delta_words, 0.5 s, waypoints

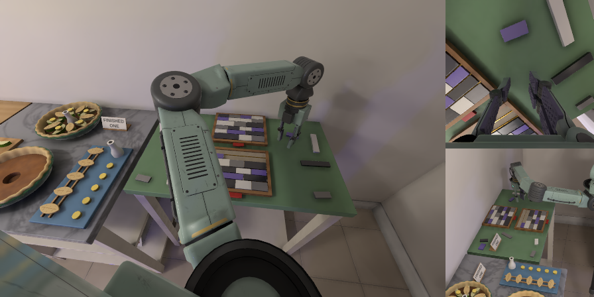R 239 459 463, 4 100 -5, 72 -7 -69, 36. Base. Head 22 48. Camera 1314, 0 74 67, 100 0 0

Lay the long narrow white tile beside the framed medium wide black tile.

R right 125 down 7 away 23 tipaway 2 ccw 28 tipleft 3 B500500500
